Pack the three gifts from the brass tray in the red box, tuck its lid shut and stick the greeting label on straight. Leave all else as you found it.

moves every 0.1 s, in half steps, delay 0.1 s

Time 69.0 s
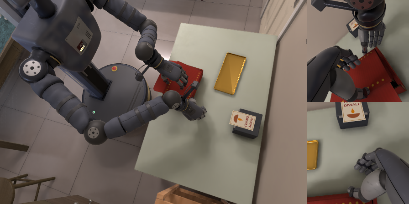C568 R514734329516582555563535430041t515518624i521574625m504574625r488575621l472577609e416682288 L489717349509600495409510541056t515489624i521418625m504418625r488417621l473416610e454718427

L497492502500500496500t500495500i500505500m500505500r500505500l500503500e459524474
L492478503496498491500m500505500e500500500
L491462504493498485500t500495500i500505500m500505500r500505500l500503499e527484516
L486452504492500481500t500496500i500505500m500505500r500505500l500503499e528482513
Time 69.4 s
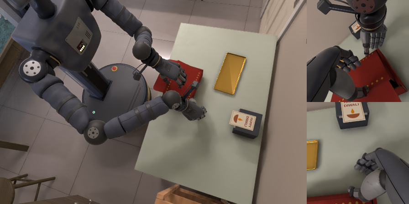C568 R514734329516582555563535430040t515519624i521574625m504574625r488575621l472577609e416682288 L488714349513599494410515540047t515485624i521422625m504423625r488422621l473419610e450721424

L480450506490500478500t500496500m500505500r500505500l500504500e514492510
L471452507488500474500t500496500i500504500m500505500r500505500l500506500e502500511
L467460512488498470500t500496500i500504500m500505500r500505500l500506500e499506517
L464468514487500468500t500496500i500504500m500505500r500505500l500505500
